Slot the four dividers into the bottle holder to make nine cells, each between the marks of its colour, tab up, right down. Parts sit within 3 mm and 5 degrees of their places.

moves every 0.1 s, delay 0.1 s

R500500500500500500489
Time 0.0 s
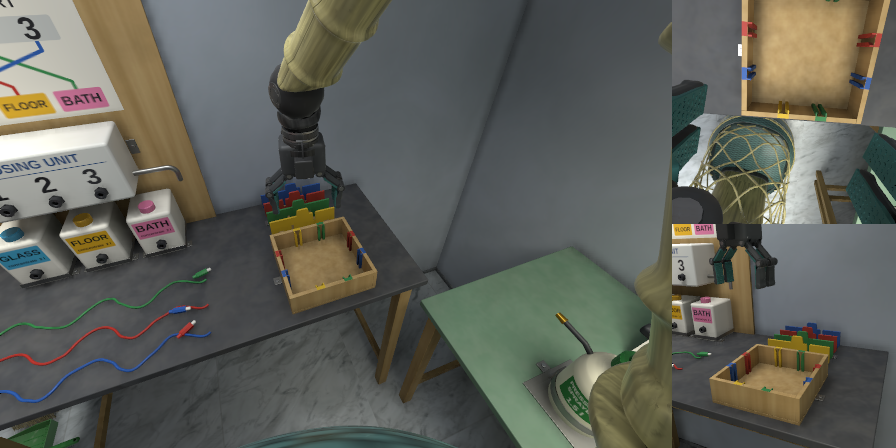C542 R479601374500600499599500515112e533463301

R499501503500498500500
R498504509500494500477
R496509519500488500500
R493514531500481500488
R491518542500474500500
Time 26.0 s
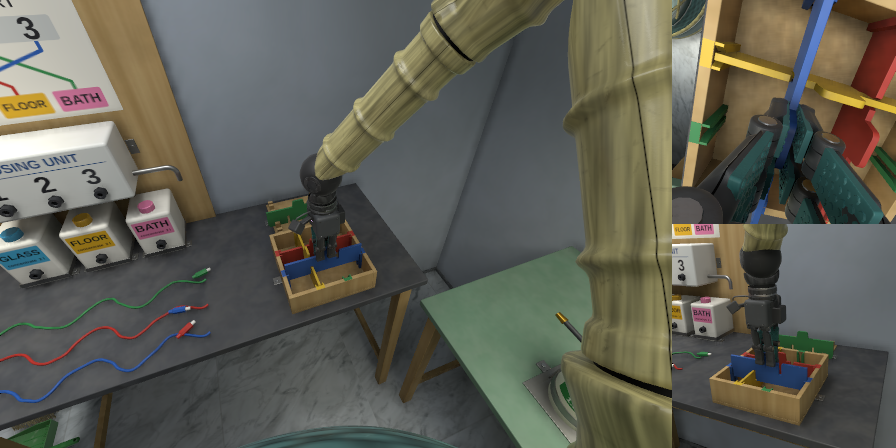C542 R487645380501600500465500594005e554494342

R500513500
R500511500
R500507500
R500504500e502504504
R500502500e503503503
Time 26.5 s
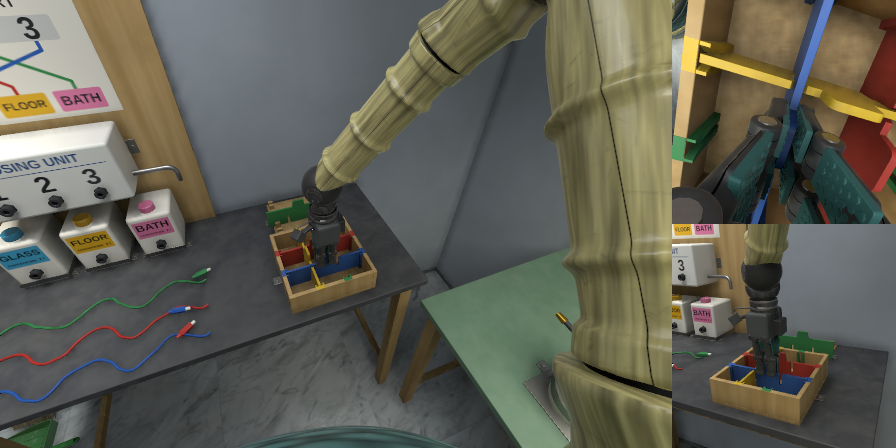C542 R488652380501600500465501594005e552497344

Re501501501
hold
hold
R500500500
hold
hold
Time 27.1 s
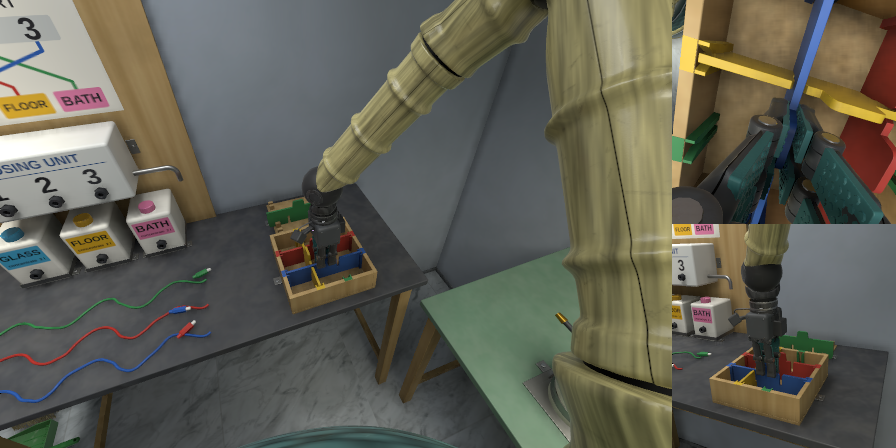C542 R488652380501600500465500594005e553498345

hold
R500500500500500500525
hold
hold
hold
hold
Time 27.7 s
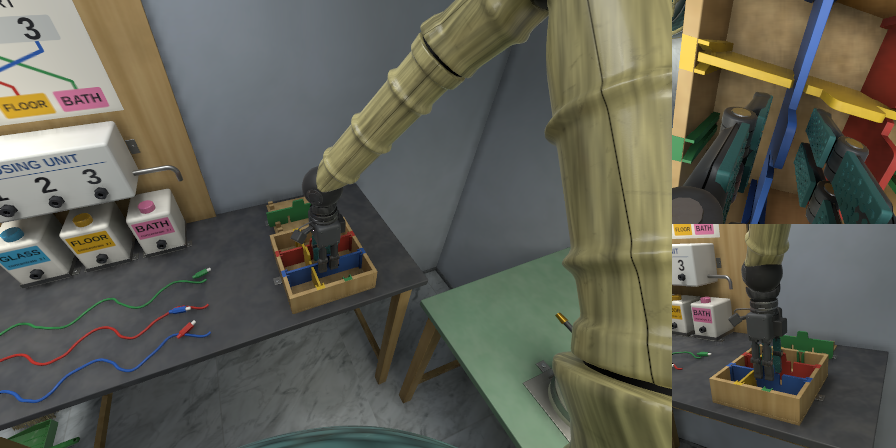C542 R488652380501600500465501594031e553498345

hold
R499493499
R499484499
R499475501
R498471505
R494475516
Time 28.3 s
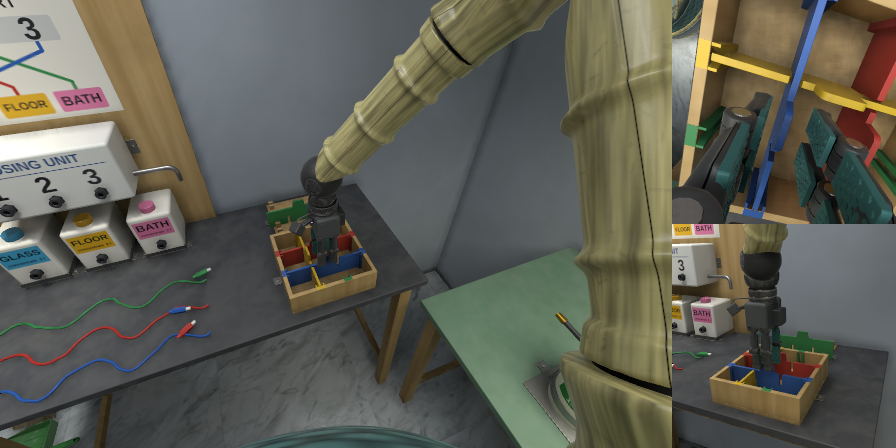C542 R488646380500600500465500594031e555495342

R489482528
R483491544
R478498555e491529523
R475500561
R475500563
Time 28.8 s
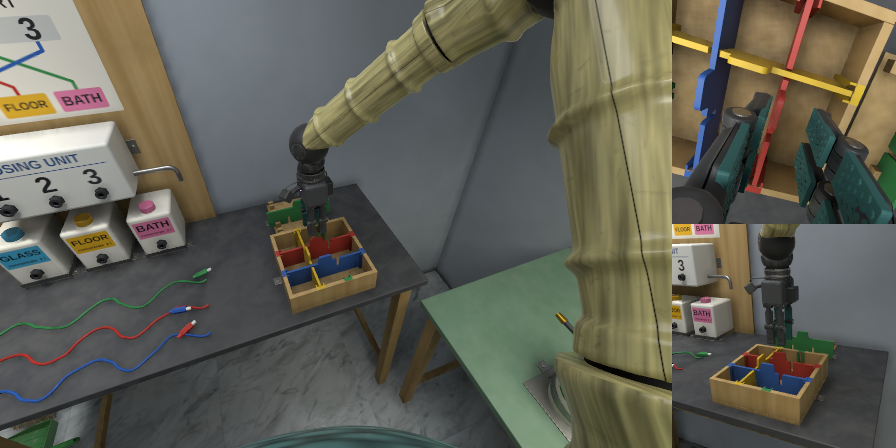C542 R479638402501600499465501594031e556501347

R475501563
R476503562
R479506554e476538519
R483508543
R489507527
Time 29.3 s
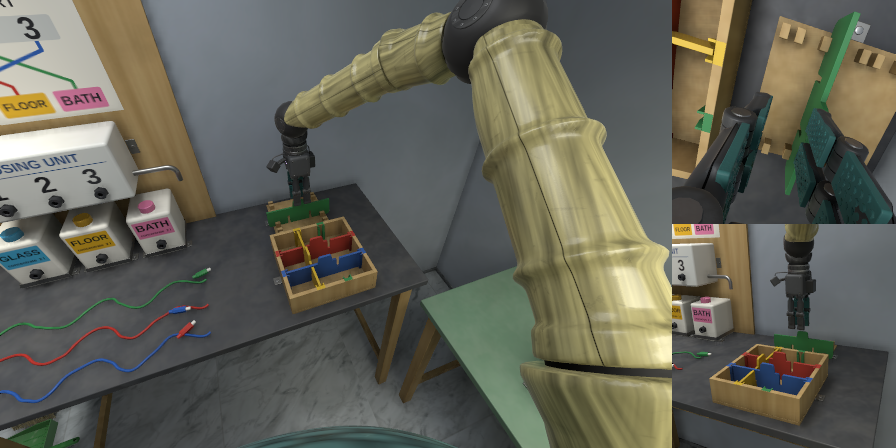C542 R467640433501600498465502593031e543521359

R494505514
hold
hold
R500500500
hold
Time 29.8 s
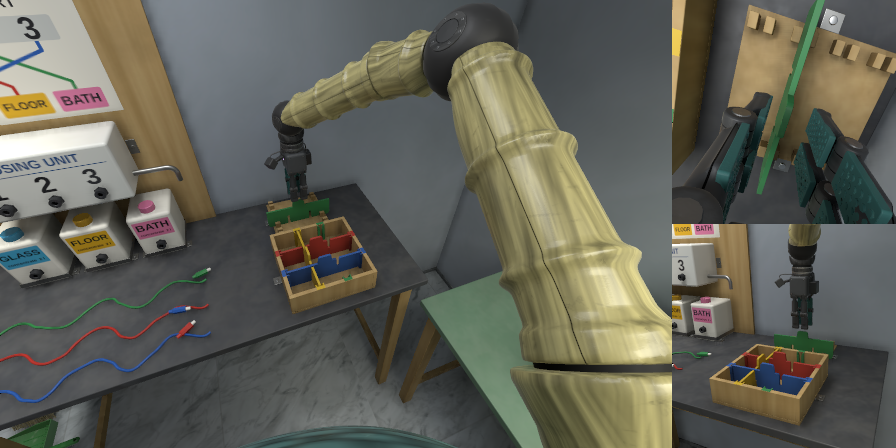C542 R465641439500600499465501594031e539527361

R500501500
R500506500
R500512500
R500520500500500499500
R500524500500500499494
R499521500
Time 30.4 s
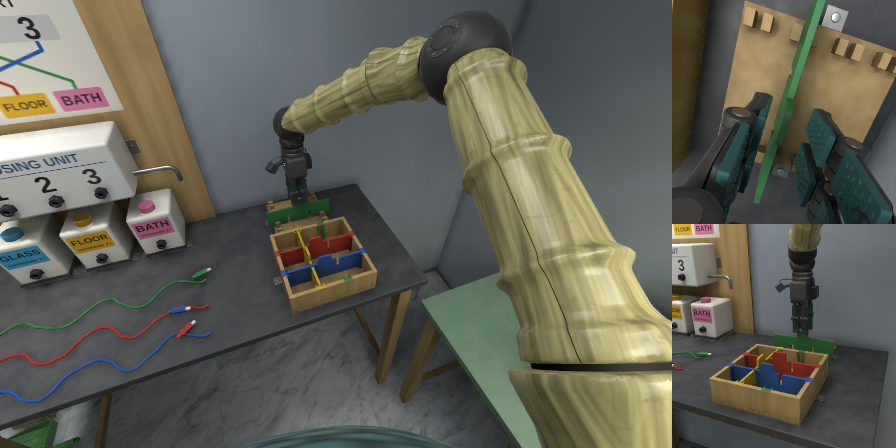C542 R465645439500600499465501594031e538530363

R499513500
R500506499
hold
hold
R500500500500500500475
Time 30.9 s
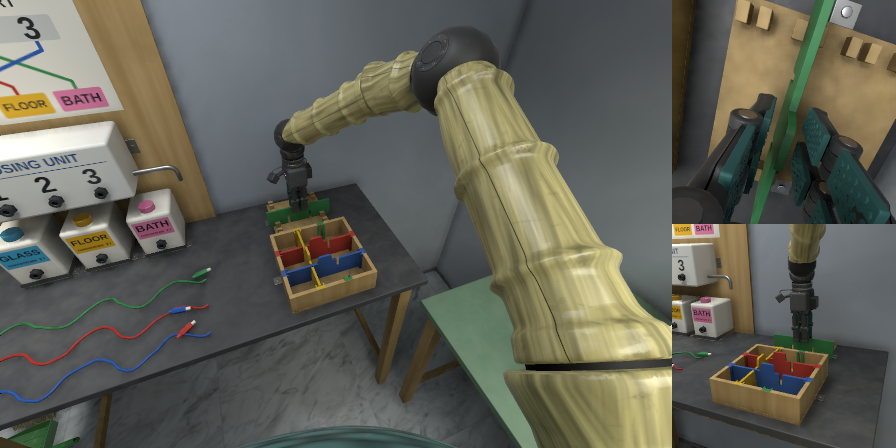C542 R465653439501600499465501594025e536534364

hold
hold
hold
hold
hold
R500496500
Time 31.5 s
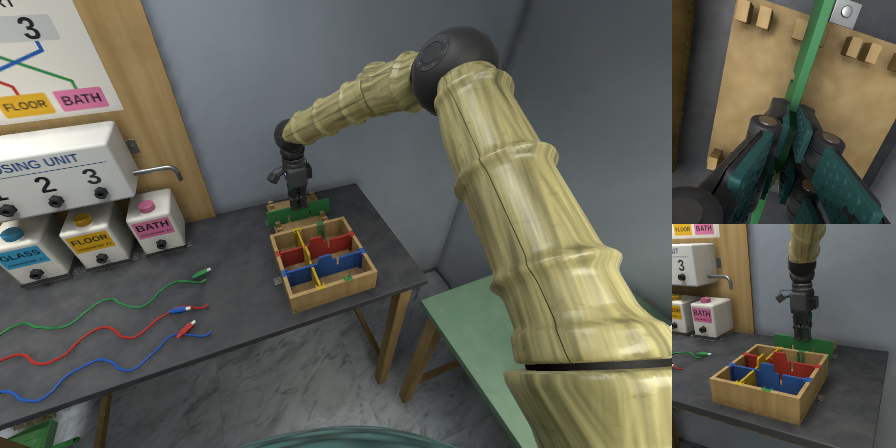C542 R465653439501600499465501594005e536534364

R500492500
R500485499
R499479499
R499469499e506485495
R500461499e508482494
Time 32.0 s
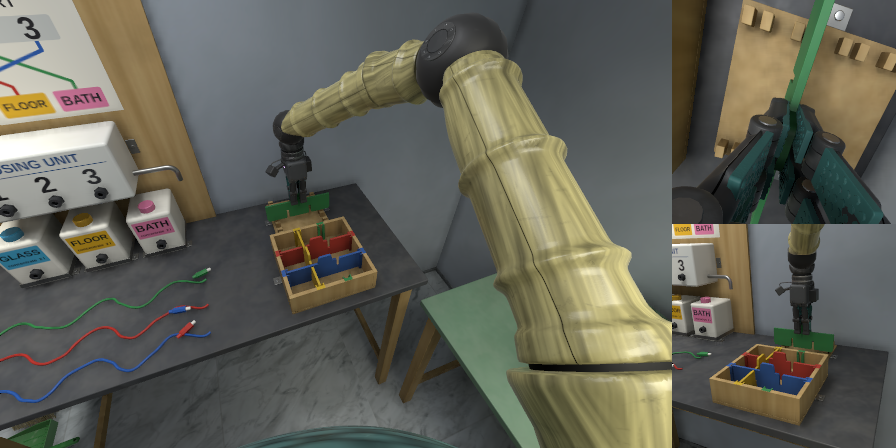C542 R465647439501600500465501594005e537530362

R503460496499504500500
R505465491499509500500
R510474483500516500500
R514483475500522500500
R518491468500528500500
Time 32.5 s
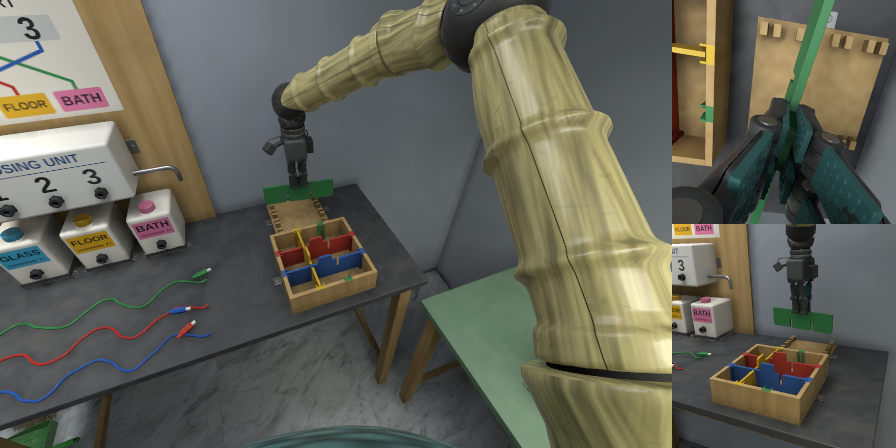C542 R468628433501600500482501598005e542517357

R520497465499533500500
R521500463499535500500
R521500463499534499500e503468477
R521500463499534499500
R521500463499535500500
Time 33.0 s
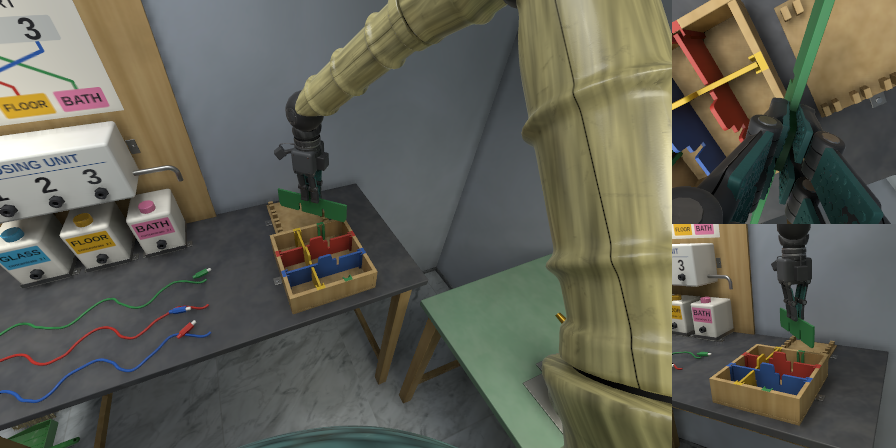C542 R479627414501600499543500590005e545498345

R521500463500535500500
R521499464500534500500
R519501467499530500500
R516505472499526499500
R512512480499519499500
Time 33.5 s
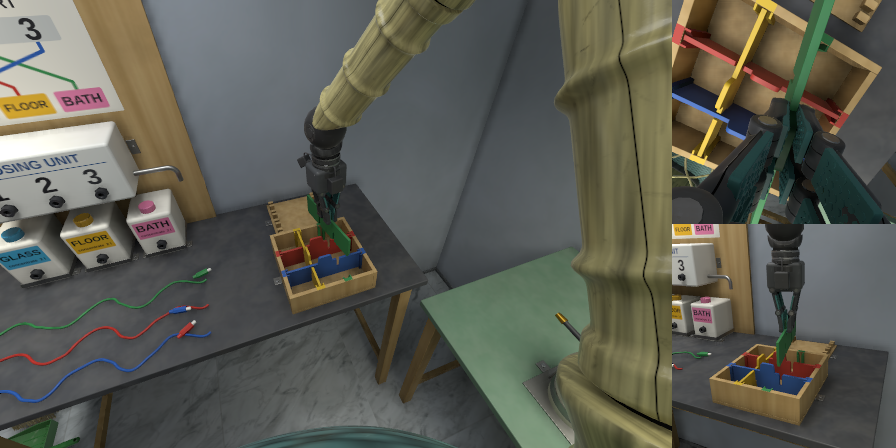C542 R490628396500600499587500549005e541482331

R506517488500511500500
R503516495500505500500
R501511499
R500505500
hold
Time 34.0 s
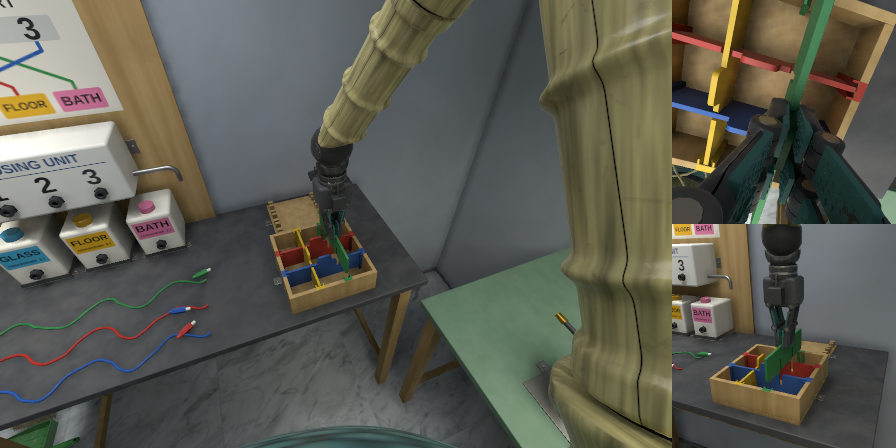C542 R493635391501600499594500535005e536482329

hold
R499502501498500499500
R499506502496500498500
R499510502496500498500
R500511501
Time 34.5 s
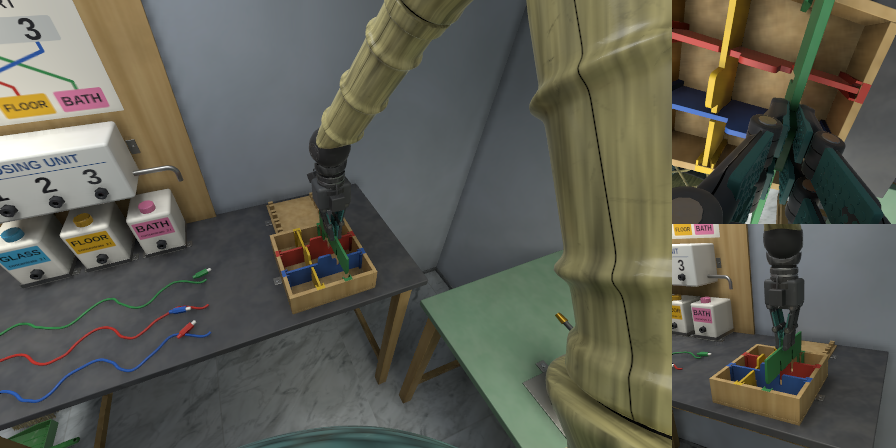C542 R493637391502600495594499535005e535484331

R500509501
R499508501
R499509500502500501500
R500511499503500501500
R501512498503500501500
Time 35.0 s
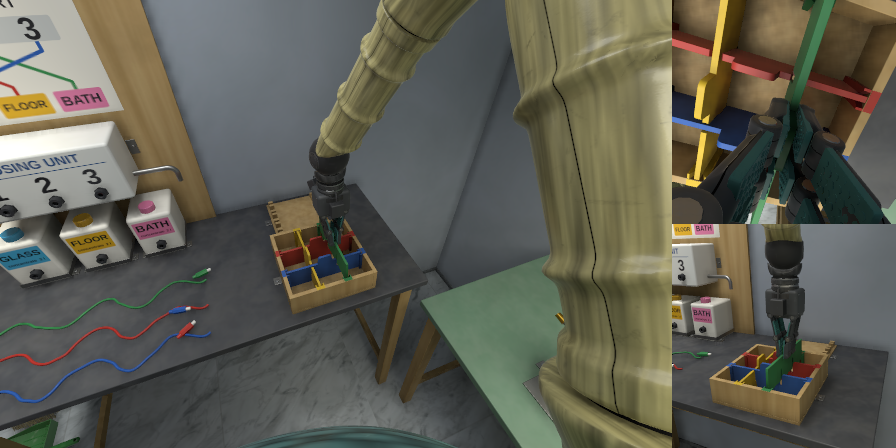C542 R492642392502600496594500535005e533487334

R501513499502500501500
R500515499e499508507
R500515499
R500513500
R499510500
